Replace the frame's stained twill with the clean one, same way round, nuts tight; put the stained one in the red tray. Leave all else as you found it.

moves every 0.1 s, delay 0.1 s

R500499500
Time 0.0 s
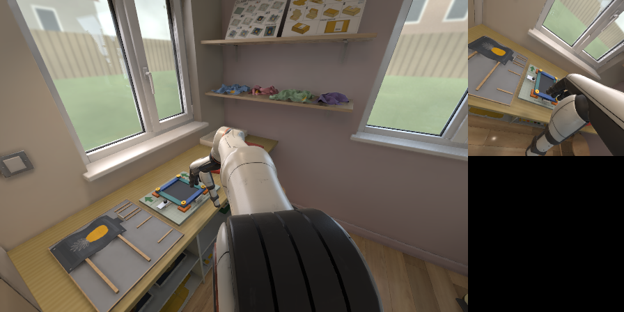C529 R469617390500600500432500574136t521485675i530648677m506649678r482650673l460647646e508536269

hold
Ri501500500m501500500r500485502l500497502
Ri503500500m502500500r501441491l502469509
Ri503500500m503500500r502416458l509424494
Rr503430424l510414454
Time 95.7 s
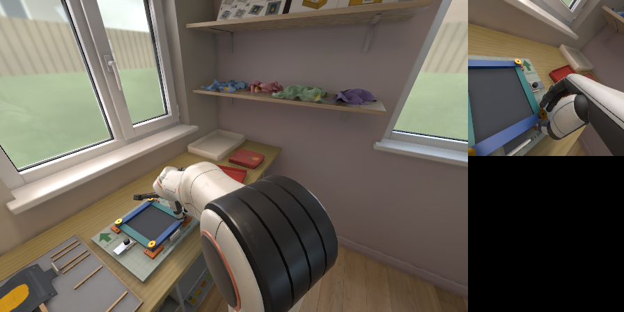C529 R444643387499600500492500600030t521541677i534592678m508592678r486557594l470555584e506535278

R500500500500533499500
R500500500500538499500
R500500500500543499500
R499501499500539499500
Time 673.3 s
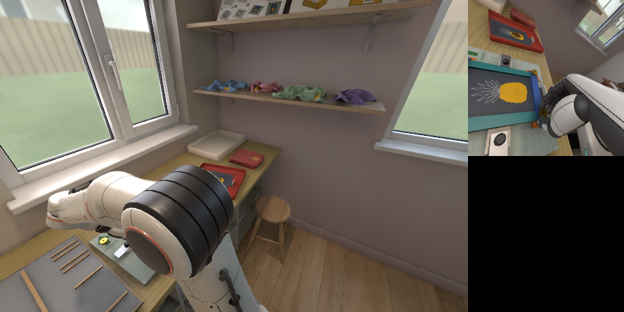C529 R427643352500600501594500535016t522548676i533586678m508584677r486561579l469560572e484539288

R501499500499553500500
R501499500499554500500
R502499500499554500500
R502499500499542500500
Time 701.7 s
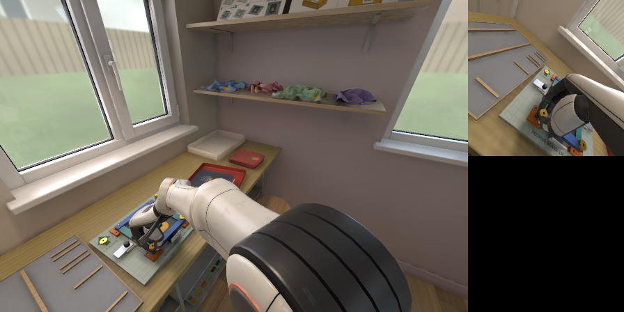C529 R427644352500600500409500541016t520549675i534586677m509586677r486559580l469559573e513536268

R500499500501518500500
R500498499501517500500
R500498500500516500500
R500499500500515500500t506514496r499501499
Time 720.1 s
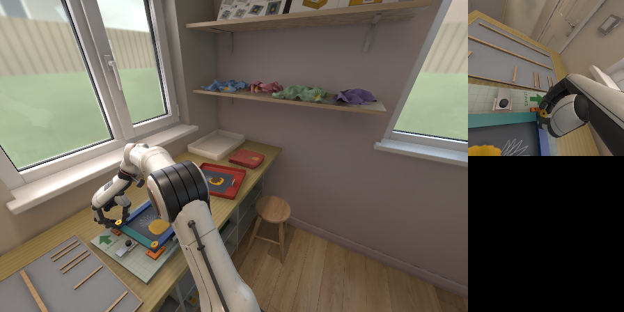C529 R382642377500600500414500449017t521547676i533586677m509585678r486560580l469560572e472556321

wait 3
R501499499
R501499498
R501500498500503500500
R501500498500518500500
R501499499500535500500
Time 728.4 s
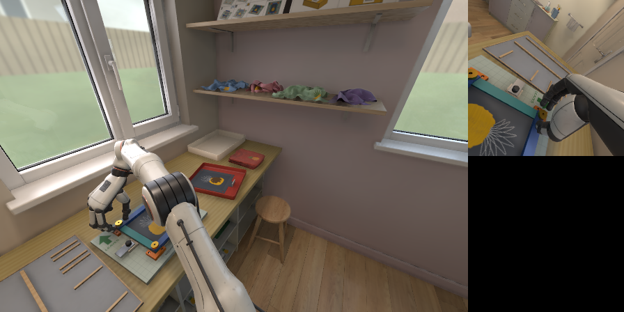C529 R382643376498600501450500413038t521537676i534596678m509596678r486557594l469556584e463569329

hold
Rt500502500i500496500m500497500
Rt500508500i500490500m500492500
Rt500511500i500487500m500488500
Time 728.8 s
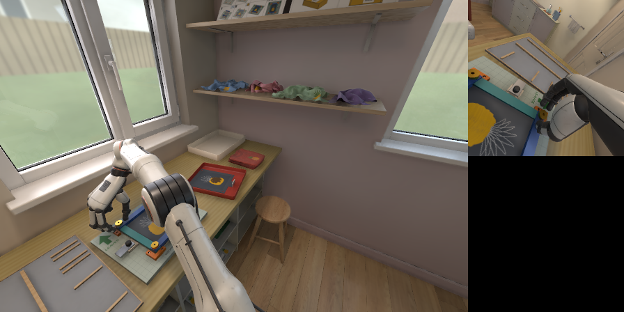C529 R382643376499600500450500413037t521537676i534595678m509595678r486557594l469556584e462571330

Rt500511500i500493499m500490500
Rt500498500i500495500
Rt500502499i499496499m500499499
Rt501510496i499493498m500496497r500501497l501500497
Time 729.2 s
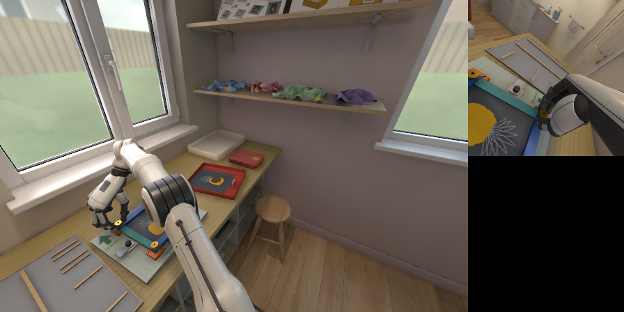C529 R382643376499600500450500413020t521544677i534584679m509585679r486557594l469556584e462571330

Rt501515496r500500496l501501496
Rm500496498r500500496
Ri499494498m500495498r500500496l501501496
Ri498493498r500500496
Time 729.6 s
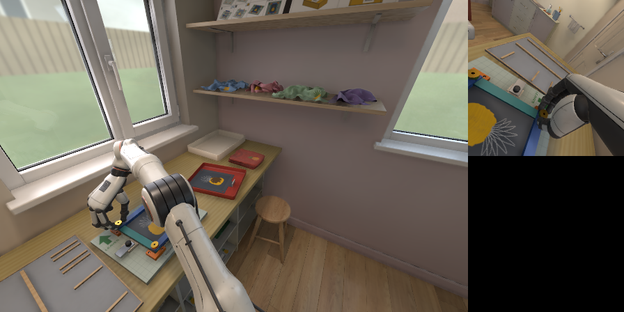C529 R382643376500600500450500413017t522546676i534583678m509585677r486557590l470557581e462571330

Rr500501496l501501497
R501499499500502500500t501513497r500501496l500501497
R501499500500515500500r500501496l500501497
R501499500500529500500t501514496m499494498r499501496l500501497
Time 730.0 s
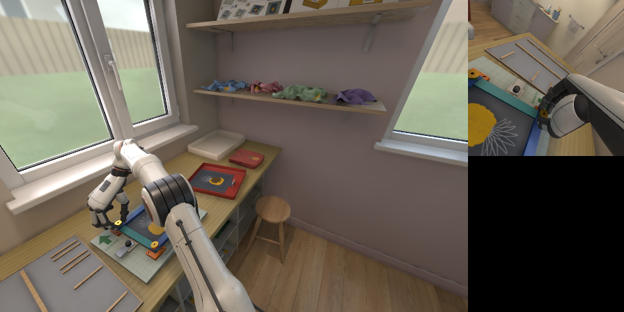C529 R382643376500600500449500414017t521546676i534583678m509585677r486558585l470558577e462570330

R501499499500537500500t502516495i499492497m499493497r499501497l500501497
R501499499501541501500t503518495i498491497m499492497r499501497
R501498500501542501500t503517495m500492497r500502498
R502498500501542501500l500500499
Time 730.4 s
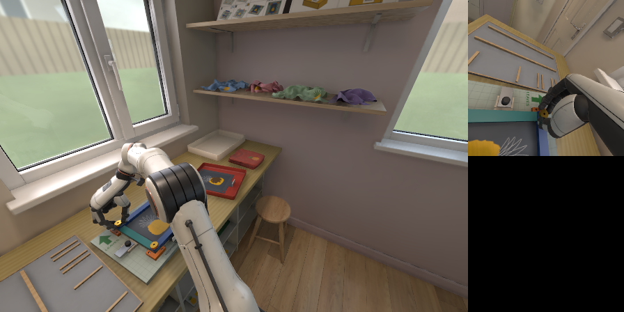C529 R382643376501600499410501457016t521547676i534583678m508585677r486559580l469559573e474553317

R502499499502540501500r500502499
R502498499502536501500
R501498499502530501500
R501498500502526501500
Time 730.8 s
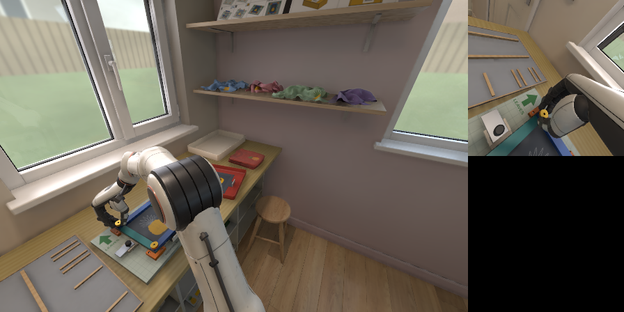C529 R382643376501600499400501507016t521547676i534583678m509585678r486561579l469559572e480546307

R501498499501524500500
R501498499501523500500
R501498499502521500500
R501498499501520500500
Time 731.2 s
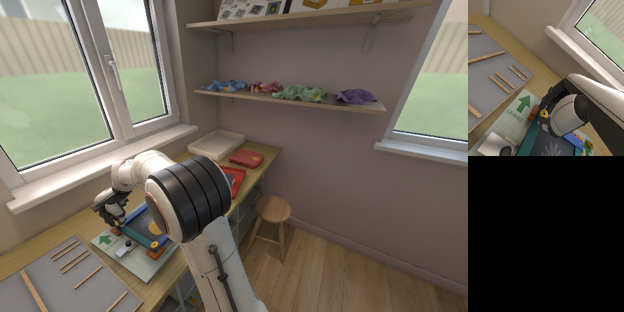C529 R382643376500600499412500547016t521547676i534583678m509585678r486561579l469559572e484542298

R500498499501519499500
R501498500501519499500
R501498499501519500500
R501498499501520500500
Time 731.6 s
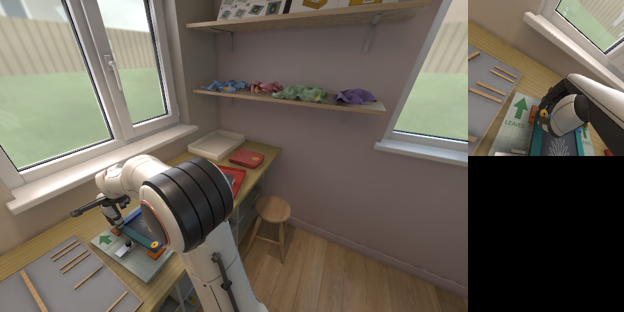C529 R382643376500600499429500571016t521547676i534583678m509585678r486561579l469559572e484541295

R501498499501521499500
R500499500500522499500
R501499500500522499500
R501498500501526499500
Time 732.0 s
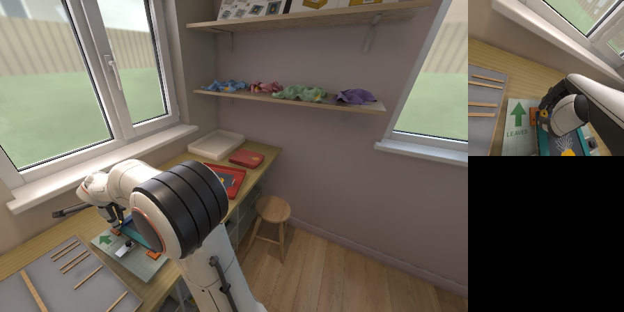C529 R382643376499600499455500590016t521547676i534583678m509585678r486561579l469559572e481542294

R501499500501534499500
R501499500501540499500
R501499500500544498500
R501498500500545498500
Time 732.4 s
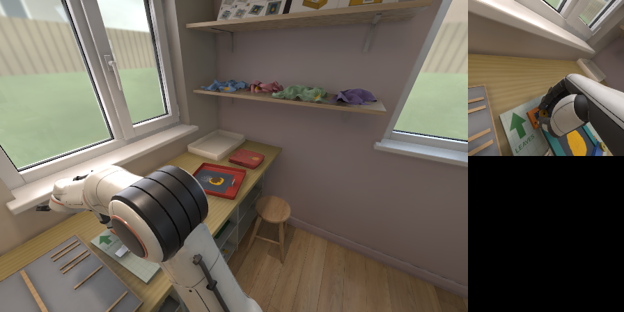C529 R382643376499600500507500600016t521547676i534583678m509585678r486561579l469559572e469547297

R501499500500544498500
R501499499500543499500
R502500499499541499500
R502500500499537499500
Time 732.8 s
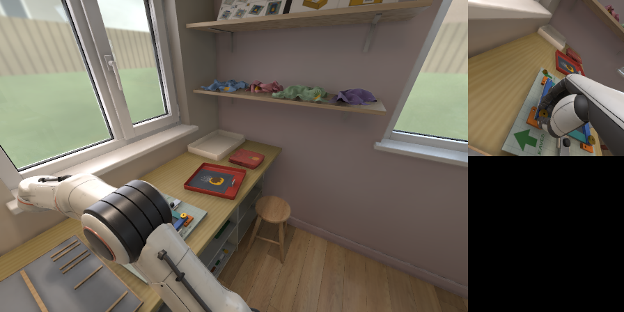C529 R382643376499600501561500579016t521547676i534583678m509585678r486561579l469559572e457556302

R502500500499534499500
R502500500499522499500
R502500499499508499500
hold
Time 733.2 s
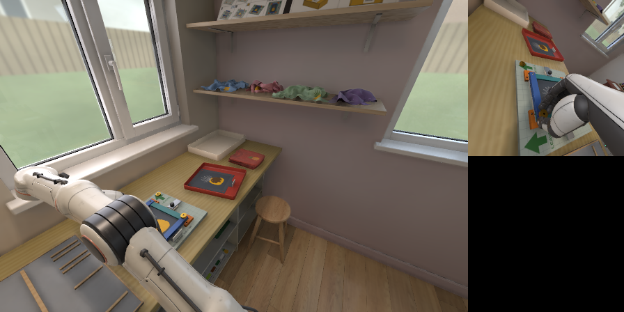C529 R382643376500600501591500541016t521547676i534583678m509584678r486561579l469559572e445571309

hold
Rt502514496i499492497m500493497
Rt501506499i499497499m500497499
Rt500499500i500501500m500501500
Rt500499500
Rt500499500i500502500m500502500
Rt500499500i500502500m500502500
Rt500496500i500505500m500505500r500500501l500500501
Rt500491500i500511500m500509500r500496504l500499502
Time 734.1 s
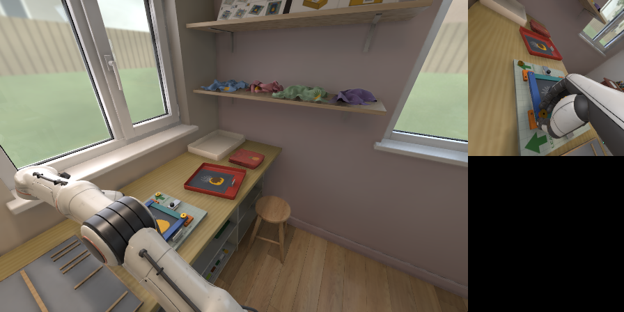C529 R382643376501600500591499542022t522544677i534586678m509587678r486561579l469559572e445571309

Ri500509500r500497509l501497507
Rt500497500r500498506l501498504
Rr500500504l501498507
Rr500500503l501499506
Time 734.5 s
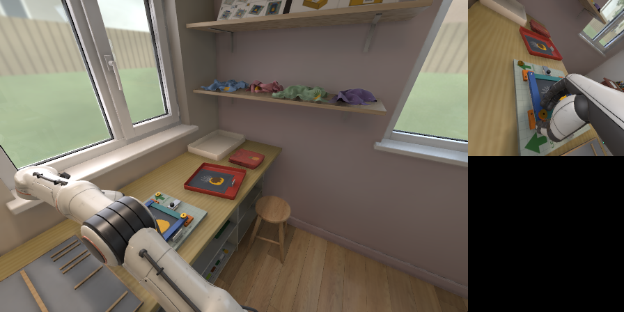C529 R382643376501600500591499542038t522536677i534596678m509595678r486558587l469557578e445571309

Rl501499506
Rr500500503
Rr500500503
R501499500500496500500r500500503
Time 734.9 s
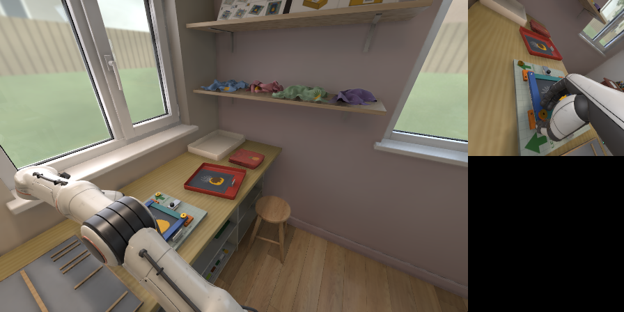C529 R382643376501600500591499542037t522537677i534596678m509596678r486557591l470555584e445571309

R501499500500489500500
R501498500500478501500
R501498500500469501500r500500501
R502498499500463501500
